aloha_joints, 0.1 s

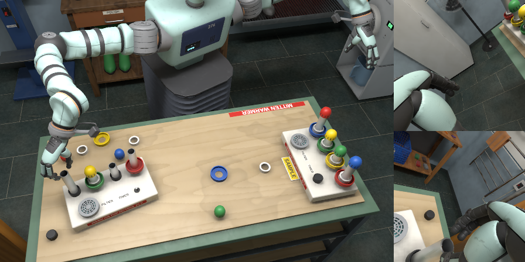R joints 118 118 -102 96 98 -98 101, 422 -645 1030, 1 -2 -100, 34 -94 2, 28, tips 13 19 104, 20 60 105, 5 59 105. L joints 98 95 -65 103 -116 84 -169, 553 358 1072, 0 0 -100, -100 0 0, 81, tips 13 10 103, 18 -89 104, 3 -90 105. Torso joints 172. Base. Camera 1020 -585 1806, -52 33 -79, 53 85 0
[1.706, 1.658, -1.134, 1.798, -2.026, 1.465, -2.953, 1.00, 0.013, 0.010, 0.103, 0.018, -0.089, 0.104, 0.003, -0.090, 0.105, 2.064, 2.066, -1.781, 1.671, 1.710, -1.705, 1.768, 0.34, 0.013, 0.019, 0.104, 0.020, 0.060, 0.105, 0.005, 0.059, 0.105, 0.172, 0.000, 0.000, 0.000]

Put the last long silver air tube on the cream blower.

[1.706, 1.658, -1.134, 1.798, -2.026, 1.465, -2.953, 1.00, 0.013, 0.010, 0.103, 0.018, -0.089, 0.104, 0.003, -0.090, 0.105, 2.064, 2.067, -1.781, 1.672, 1.709, -1.704, 1.769, 0.30, 0.013, 0.022, 0.104, 0.020, 0.058, 0.105, 0.005, 0.057, 0.105, 0.172, 0.000, 0.000, 0.000]
